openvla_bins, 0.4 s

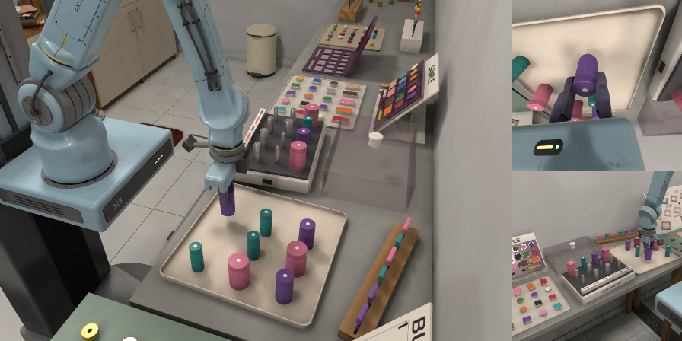R -55 38 853, 1 79 61, 27 -59 76, 29. Camera 633, 0 -79 -61

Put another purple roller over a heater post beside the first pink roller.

149 61 135 128 128 128 0
